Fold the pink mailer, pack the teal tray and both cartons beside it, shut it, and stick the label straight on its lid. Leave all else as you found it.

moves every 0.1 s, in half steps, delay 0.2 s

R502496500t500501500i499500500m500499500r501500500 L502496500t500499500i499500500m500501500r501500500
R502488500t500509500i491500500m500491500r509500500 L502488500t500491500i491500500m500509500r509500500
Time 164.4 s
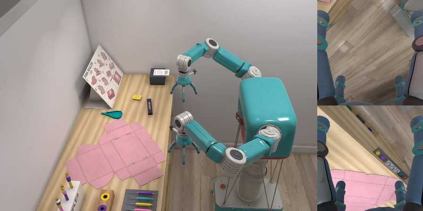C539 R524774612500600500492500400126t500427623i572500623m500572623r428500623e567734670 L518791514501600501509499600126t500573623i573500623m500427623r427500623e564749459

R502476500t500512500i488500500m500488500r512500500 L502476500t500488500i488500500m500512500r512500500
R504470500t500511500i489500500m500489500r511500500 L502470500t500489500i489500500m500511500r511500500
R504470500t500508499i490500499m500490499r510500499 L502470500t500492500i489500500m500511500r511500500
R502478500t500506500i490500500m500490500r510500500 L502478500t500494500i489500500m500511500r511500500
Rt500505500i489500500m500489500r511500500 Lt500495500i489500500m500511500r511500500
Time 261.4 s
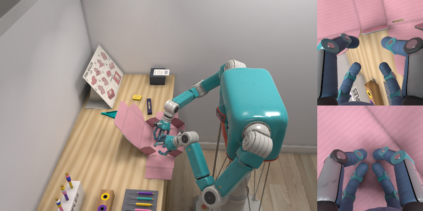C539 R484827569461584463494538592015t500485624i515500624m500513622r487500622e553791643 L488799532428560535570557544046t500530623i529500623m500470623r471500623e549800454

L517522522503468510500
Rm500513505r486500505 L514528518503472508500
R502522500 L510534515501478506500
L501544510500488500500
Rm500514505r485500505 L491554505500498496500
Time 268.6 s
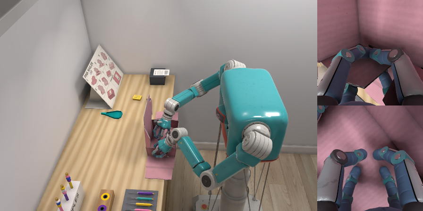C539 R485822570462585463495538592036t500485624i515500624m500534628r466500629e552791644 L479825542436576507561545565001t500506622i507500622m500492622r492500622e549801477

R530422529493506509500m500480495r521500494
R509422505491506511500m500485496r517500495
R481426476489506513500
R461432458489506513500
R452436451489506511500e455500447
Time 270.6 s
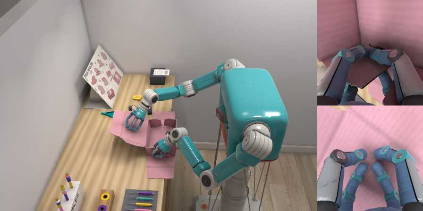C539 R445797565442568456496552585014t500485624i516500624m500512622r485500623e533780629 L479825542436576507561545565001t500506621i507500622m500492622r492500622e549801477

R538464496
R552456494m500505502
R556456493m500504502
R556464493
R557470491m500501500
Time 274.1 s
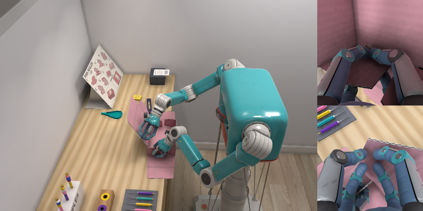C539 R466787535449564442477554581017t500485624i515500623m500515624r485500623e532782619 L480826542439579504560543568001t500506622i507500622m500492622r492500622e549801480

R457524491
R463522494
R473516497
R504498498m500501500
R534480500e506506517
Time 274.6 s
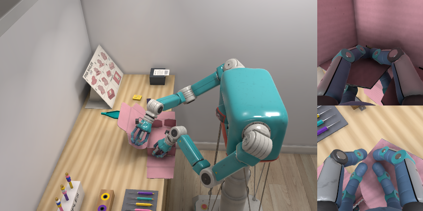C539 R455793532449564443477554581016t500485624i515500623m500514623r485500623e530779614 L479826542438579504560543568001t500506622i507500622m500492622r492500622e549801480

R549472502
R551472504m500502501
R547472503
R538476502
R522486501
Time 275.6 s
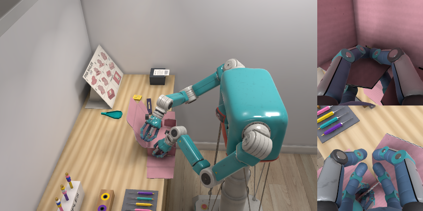C539 R469786532449564443477554581017t500485624i515500623m500515623r485500623e532782618 L480826542439579504560543568001t500506622i507500622m500492622r492500622e549801480

R532502583t500484500i517500500m500516500r483500500e533514573
R533502589t500489500m500512500e540512582
R535502595e546510581
R537502594e552508580
R535500593
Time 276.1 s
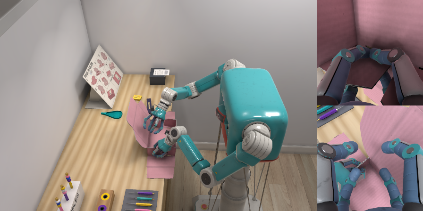C539 R476786552449564443477554581050t500468623i531500623m500531623r469500623e539785632 L480826542439579504560543568001t500506622i507500622m500492622r492500622e549801480

R535500595
R535502593
R533502593
R533502595
R533504593
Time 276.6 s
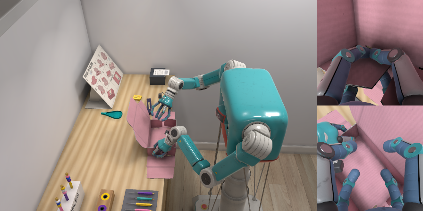C539 R486787578449564443477554581052t500467623i533500623m500533623r467500623e555786654 L480826542439579504560543568001t500506622i507500622m500492622r492500622e549801480

R535514591498498500500
R532530585496498502500
R529550575495496505500
R528568567493496507500
R528574563491496509500
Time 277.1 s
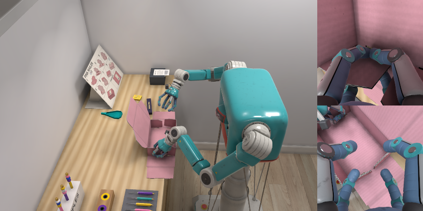C539 R496792603449562441475555579052t500467623i533500623m500533623r467500623e579782669 L480826542439579504560543568001t500506622i507500622m500492622r492500622e549801480

R529572559489496509500
R540560546489502509500
R552550530491512509500
R564538513491522511500
R573528501489528513500
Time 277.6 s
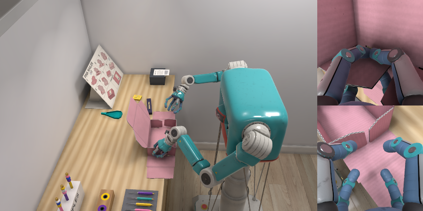C539 R506810618444552435470560574052t500467623i533500623m500533623r467500623e603785669 L480826542439579504560543568001t500506622i507500622m500492622r492500622e549801480

R572524498489530513500
R566530496489528511500
R546550501489520513500
R525572503489510513500
R507588505489502513500
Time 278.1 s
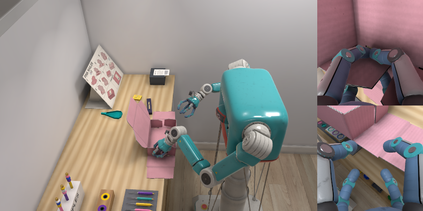C539 R524819619423538448482565574052t500467623i533500623m500533623r467500623e634788654 L480826542439579504560543568001t500506622i507500622m500492622r492500622e549801480

R495594505490500515500
R490582503492500515500
R492564503493500511500
R496534502
R498508500500500502500
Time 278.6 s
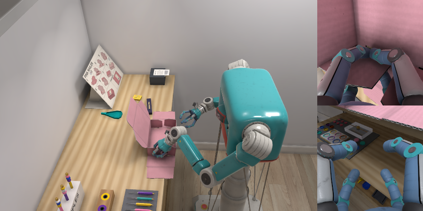C539 R525842620418522448475569568052t500467623i533500623m500533623r467500623e634800634 L480826542439579504560543568001t500506622i507500622m500492622r492500622e549801480

hold
hold
R472490505
R447478510
R443464511502498498500
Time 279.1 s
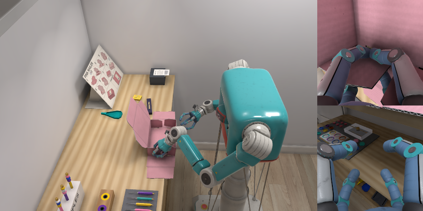C539 R524845620417520448474569567052t500467623i533500623m500533623r467500623e632803631 L480826542439579504560543568001t500506622i507500622m500492622r492500622e549801480

R455454507502496498500
R476442501502494498500
R491430493502490498500
R498428484502488498500
R497436478504486498500
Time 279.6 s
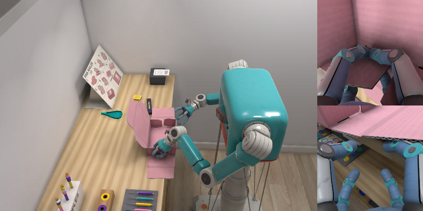C539 R513832621420522445473569567052t500467623i532500623m500533623r467500623e625802641 L480826542439579504560543568001t500506622i507500622m500492622r492500622e549801480

R497450478510480499500
R496462480517474504500
R494476487517470508500
R493486493515468508500
R492490497513468509500
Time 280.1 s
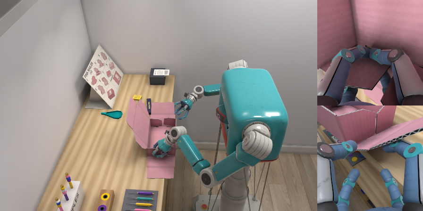C539 R513818616431527433459562567052t500467623i532500623m500533623r467500623e622795654 L480826542439579504560542568001t500506622i507500622m500492622r492500622e549801480

R492492497513468509500
R492492497513468509500
R490492497513468509500
R487494495513468509500
R481496494511468507500i502500501
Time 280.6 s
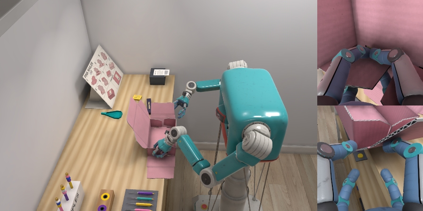C539 R512816615451532419435549558052t500467623i532500623m500533623r467500623e611793661 L480826542439579504560542568001t500506622i507500622m500492622r492500622e549801480

R477494495511468505500
R473492493510468503500
R464492488508474497500i503500501
R454490483505484489500
R441490479504494479500
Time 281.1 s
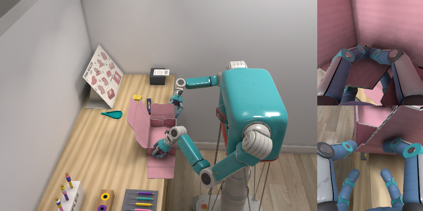C539 R507815613476538411418541540052t500467623i532500623m500533623r467500623e594790665 L480826542439579504560543568001t500506622i507500622m500492622r492500622e549801480

R432490474503500471500
R432490472500504470500i503500501
R438490471501508472500i501500500
R456488471508506479500i499500499
R479488472519500488500
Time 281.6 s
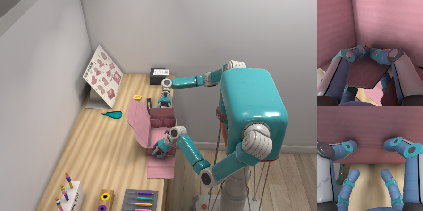C539 R491813606488544411428558538052t500467623i534500624m500533623r467500623e571787662 L480826542439579504560543568001t500506622i507500622m500492622r492500622e549801480

R491494473527498493500
R494506470534500494500
R497512472536502496500
R500516480536502498500t500496502
R500518486538500498500t500498501
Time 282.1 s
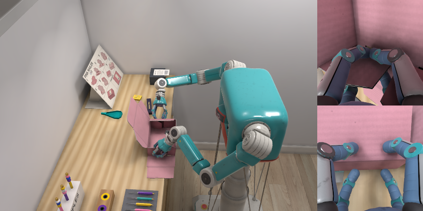C539 R486812600493563423434555551051t500469622i532500622m500533623r467500623e560781662 L480826542439579504560543568001t500506622i507500622m500492622r492500622e549801480

R501518488538500496500t500499500i502500502
R501520492538500496500t500501500
R501520494538500496500
R501520494538500494500t500501500i498500501
R502518496536500494500i496500501
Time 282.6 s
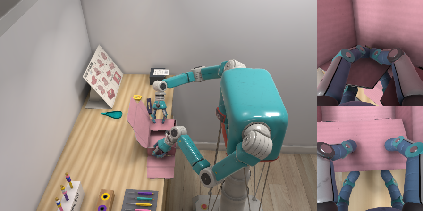C539 R486816597494586449435536567053t500466624i536500624m500533623r467500623e552775661 L480826542439579504560543568001t500506622i507500622m500492622r492500622e549801480

R500518496536500496500i495500500
R500516496534500496500
R500510500522500497500t500501499i495500499
Ri495500499
Ri495500499
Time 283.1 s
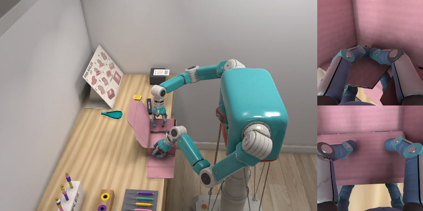C539 R486819596497597477436516575053t500467623i535500624m500533623r467500623e543771655 L480826542439579504560543568001t500506622i507500622m500492622r492500622e549801480

hold
hold
R502502504500496498500t500503501i496500499m500495500r505500500
R503502506498492498500t500504501i497500499m500494500
R501500508496494500500t500499500i498500499r505500500
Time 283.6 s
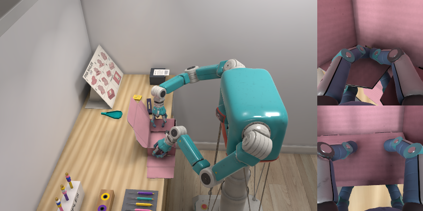C539 R486820596497598479436515575052t500468623i534500624m500533623r467500623e542771655 L480826542439579504560543568001t500506622i507500622m500492622r492500622e549801480

Rm500494500r505500500
R499500506498498500500m500494500r505500500
R499498508496498500500m500494500r505500500
R501498508496500500500i499500500m500494500r506500500
R499498508496500500500i499500500m500500499r506500500
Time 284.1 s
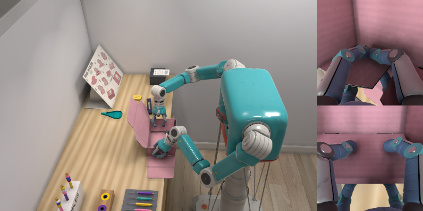C539 R486820597498597476433517572045t500467623i534500623m500525624r475500623e543771656 L480826542439579504560543568001t500506622i507500622m500492622r492500622e549801480

R499498506496500500500t500501500i499500500r506500500
R499496506496500500500t500501500r506500499
R499496506496500500500t500506498i490500497m500491497r508500496
R499498506496500500500t500519493i472500489m500474487r524500486
R498498504496500500500t500530486i458500477m500463474r535500474
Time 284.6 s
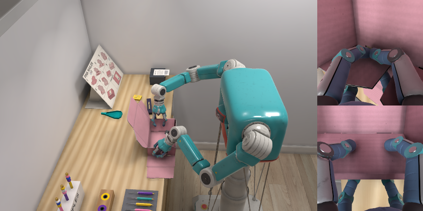C539 R486820598498596472433519572045t500465623i535500624m500523623r481500624e544772657 L480826542439579504560543568001t500506622i507500622m500492622r492500622e549801480

R498496502494500501500t500528485i461500475m500467474r535500471
Rt500523488i466500478m500471477r531500474
Rt500518490m500476480 L502520498
Ri471500480
hold
R498496496498500500500
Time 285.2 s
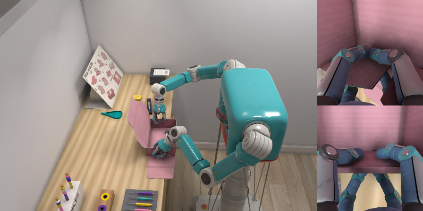C539 R486820599498595470433521571015t500479619i520500619m500508617r492500618e546772658 L480826542439579504560543568001t500506622i507500622m500492622r492500622e549801480

R498500496508500499500
R498502498520500500500
R498502496524500499500t500515492i475500484m500478483r524500480
R498502496524500499500t500513493i476500486m500479484r523500482
R498504496524500499500t500514493i476500485m500478482r523500480
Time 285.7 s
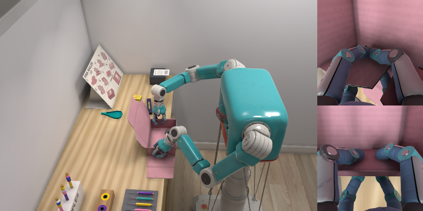C539 R486821599499598481433513573014t500480619i519500619m500507617r493500618e543771657 L480826542439579504560543568001t500506622i507500622m500492622r492500622e549801480

R498504496526500499500t500516491i472500482m500476479r526500477
R498504496528502497500
R498504496526502497500r526500476
R498504498516502498500i473500482
hold
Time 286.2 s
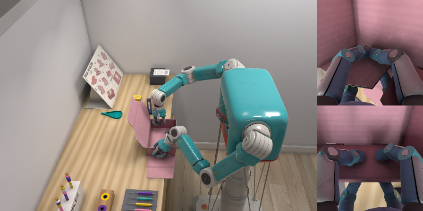C539 R486820599500600506433495574012t500483618i519500618m500507618r493500618e536768650 L480826542439579504560543568001t500506622i507500622m500492622r492500622e549801480

hold
R498502500t500513492
R498500500t500508497i480500490m500485488r517500486
Rt500496502i497500500m500505500r496500499
Rt500488505i510500504m500521505r479500504
Rt500487505i513500505m500524506r476500505
Rt500489504i514500505m500521505r478500505
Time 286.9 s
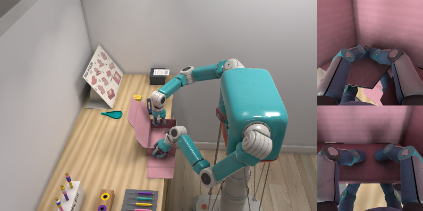C539 R486820599500600510433493574015t500481619i518500619m500510618r491500618e534768648 L480826542439579504560543568001t500506622i507500622m500492622r492500622e549801480

Rt500496502i507500502m500509502r490500502
R500496500498500500500t500499500i501500500m500502500r498500500
R504482500490498501500t500501500e506490515
R508464499484500502500
R510452497482500500500
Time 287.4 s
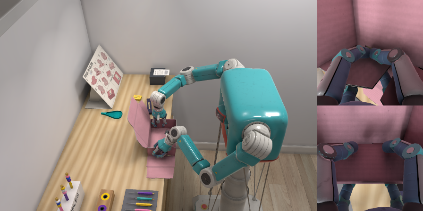C539 R487820599500600509433493574048t500469623i531500623m500531623r469500623e534768648 L480826542439579504560543568001t500506622i507500622m500492622r492500622e549801480

R514450498482500500500
R512452499484500500500
R508460499488500499500
R504476500
R502492500498500500500
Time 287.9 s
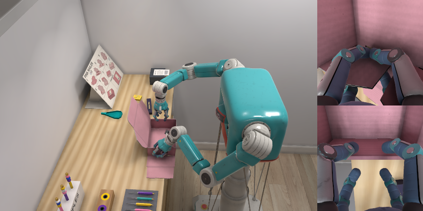C539 R490807598499600493433505574047t500470623i531500623m500531623r470500623e538764655 L480826542439579504560543568001t500506622i507500622m500492622r492500622e549801480

hold
hold
Rt500506500i495500500m500495500r505500500
hold
R500502500500502500500t500506500i495500500m500495500
R500502498t500506500i495500500m500495500r505500500
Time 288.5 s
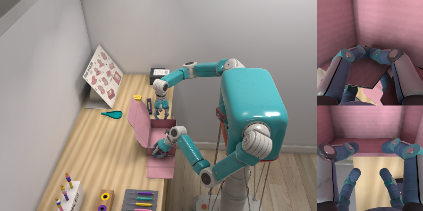C539 R490806598499600491433506574045t500471623i530500623m500530623r470500623e538764656 L480826542439579504560543568001t500506622i507500622m500492622r492500622e549801480

R502502498498502500500t500506500i495500500m500495500r505500500
Rt500506500i495500500m500495500r505500500
R500500500500502500500t500506500i495500500m500495500r505500500
R500500500t500506500i495500500m500495500r505500500
R500500498500502498500t500506500i495500500m500495500r505500500
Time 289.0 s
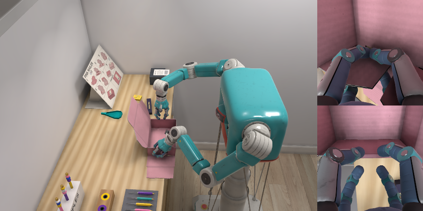C539 R491806597499600490434506575028t500481624i522500623m500522623r478500623e539764656 L480826542439579504560543568001t500506622i507500622m500492622r492500622e549801480

R502502500t500506500i495500500m500495500r505500500
R502500500498502500500t500506500i495500500m500495500r505500500
R500500500t500506500i495500500m500495500r505500500
R500500498500502500500t500506500i494500500m500495500r505500500
R500502498500502500500t500505500i494500500m500494500r505500500
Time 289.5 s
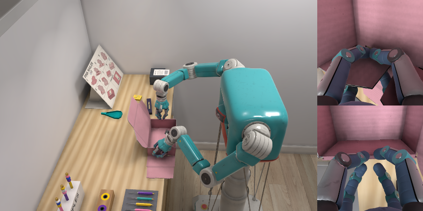C539 R491807597499599490436507576012t500490624i515500623m500515623r485500623e539765656 L480826542439579504560543568001t500506622i507500622m500492622r492500622e549801480

R500506500i494500500m500494500r505500500
R500510500t500502499i494500499m500494499r506500499
R498512500i493500499m500494499r506500499
R498514500i493500499m500495500r507500499
R498518500t500504498i494500497m500496498r505500498
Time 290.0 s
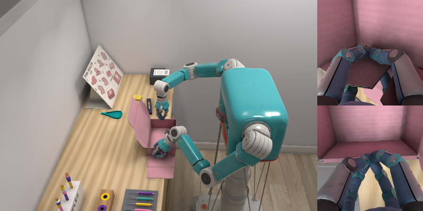C539 R491808597499599490437507577000t500495624i510500625m500508624r490500624e540766656 L480826542439579504560543568001t500506622i507500622m500492622r492500622e549801480

R498524498t500506497i491500495m500494496r507500496
Rm500494496r507500496
R500522498
R500522498
hold
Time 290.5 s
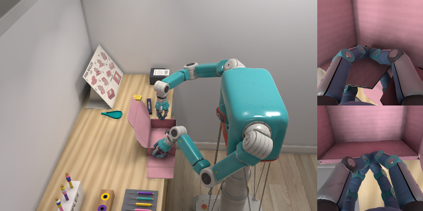C539 R491809597498599490437507577000t500496624i508500625m500506623r491500623e540766656 L480826542439579504560543568001t500506622i507500622m500492622r492500622e549800480

Rt500505497i492500496
Rt500510494i485500491m500487493r514500493
Rt500521485i469500476m500473479r529500479
R500526496t500530474i460500459m500463463r539500463
R500530496t500530475i461500461m500464465r537500465
R502532498t500530475i461500460m500464465r537500465
R502534498t500530474i461500459m500464463r537500464
Ri460500458
R500536498
hold
Rr537500464
hold
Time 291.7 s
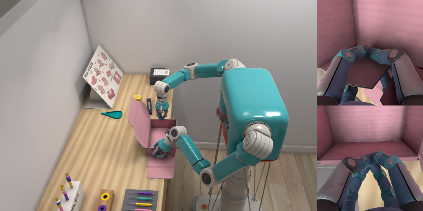C539 R491809597497599489436506577000t500497623i507500624m500505621r494500621e540766656 L480826542439579504560543568001t500506622i507500622m500492622r492500622e549800480

hold
R502524500t500526477i464500464m500467468r534500469
R502514502t500510490i481500483m500484486r518500486
R502508502t500488499i505500497m500508499r494500499
R502502502t500482501i515500500m500517502r485500502
R502496502t500484502
R500492500r487500503
R498490500r494500501
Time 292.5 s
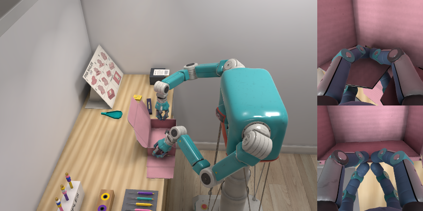C539 R491810597499599490437507577016t500484623i514500622m500514621r486500621e540766656 L480826542439579504560543568001t500506622i507500622m500492622r492500622e549801480

R498488500
R498488500
R498490500
hold
hold
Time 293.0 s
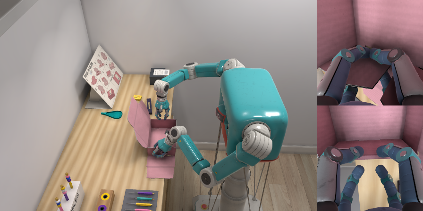C539 R491807597499599490437507577029t500479623i522500623m500521623r478500623e540765656 L480826542439579504560543568001t500506622i507500622m500492622r492500622e549801480

R500498500
hold
Rt500505500i495500500m500496500r504500500
R498500500t500506500m500495500r505500500
R498500498t500506500i494500500m500495500r505500500
Rt500506500i494500500m500495500r505500500
R498500498t500506500i494500500m500495500r505500500
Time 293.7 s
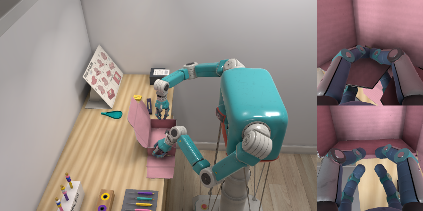C539 R491807597499599490437507577022t500483624i518500623m500518623r481500623e539765656 L480826542439579504560543568001t500506622i507500622m500492622r492500622e549801480

R498500498t500506500i494500500m500495500r505500500
R498500496t500506500i494500500m500494500r505500500
Rt500506500i494500500m500494500r505500500
R498502498t500506500i493500500m500494500r506500500
R498506500i493500499m500494499r506500499
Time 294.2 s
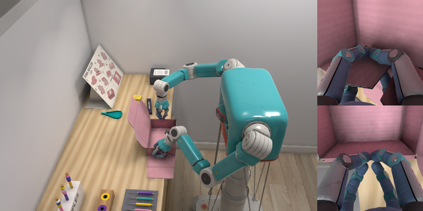C539 R491807596499599490437507577006t500492624i510500624m500511624r488500623e539765656 L480826542439579504560543568001t500506622i507500622m500492622r492500622e549801480

R500512500m500494499r506500499
R500514500t500503498r507500499
R498514500t500507496i490500495m500493496r507500496
R498520500t500506496r506500496
R498524498t500507496i489500494m500493496r507500496
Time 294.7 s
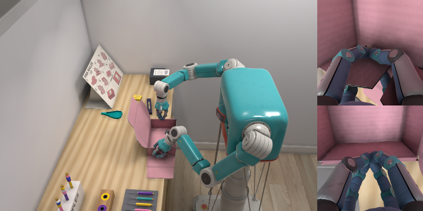C539 R491808596498599490437507577000t500494625i508500625m500507624r492500624e539766656 L480826542439579504560543568001t500506622i507500622m500492622r492500622e549801480

R498524498t500506497i490500495
hold
Rr506500498
hold
Ri491500495m500494498
hold
Rt500505497r505500498
R500528498
R500530498m500495498
R500532498t500505497m500495498
R500534498i492500496
hold
R500536496t500505497r504500499
hold
Rm500496499
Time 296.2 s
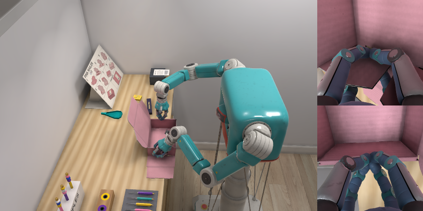C539 R491809597497599490437506577000t500494624i508500625m500506622r492500622e540766656 L480826542439579504560543568001t500506622i507500622m500492622r492500622e549800480

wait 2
R500534498t500504497i493500496m500496499
R500536500
Rr503500499
R500536502m500497499
hold
R502536504
Rr502500500
R503536506
R503538506m500498500
hold
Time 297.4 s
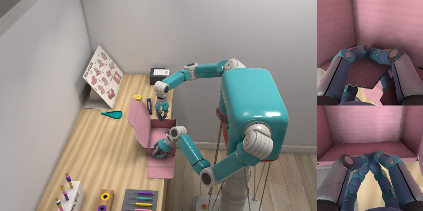C539 R490810597497599489436506577000t500494623i508500625m500505620r492500620e540766656 L480826542439579504560543568001t500506622i507500622m500492622r492500622e549800480

Rt500515490i477500484m500484490r517500491
Rt500513493i480500488m500487494r514500495
Rt500509496i487500493m500493498r508500499
R502536504t500508497i488500494m500494499r507500499
Rr507500499
Rm500493499
R503538506t500509496
R503540506r508500499
R503542508
R503544508i486500493m500493498
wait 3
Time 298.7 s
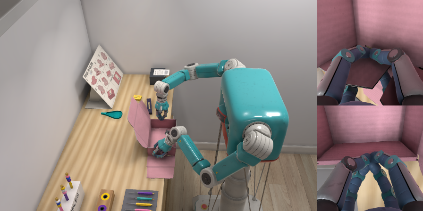C539 R490810597497599489436507577000t500495624i508500625m500504620r493500620e540766656 L480826542439579504560543567001t500506622i507500622m500492622r492500622e549800480

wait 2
R503538508t500507496i489500494m500496499r506500499
R503530506t500494499i502500497m500507502r495500502
R501524506504500498500t500485499i516500498m500520503r482500503
R499516506506500501500t500478499i520500498m500524503r478500503
R495506507509500505500t500482500m500527505r475500505
R492496503509500507500m500522503r478500504
R490484501509498509500m500508501r492500501
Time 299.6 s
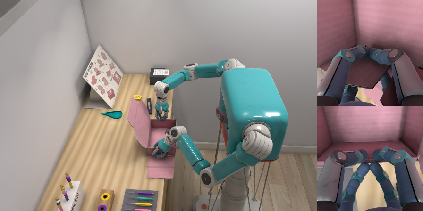C539 R490810598496600491436505577018t500482623i518500623m500513620r487500619e540767656 L480826542439579504560543568001t500506622i507500622m500492622r492500622e549801480

R488486501510498513500m500501500r499500500
R486490502508498515500m500497500r503500500
R486494502508498517500
R488496501506500519500
R486498502505500522500
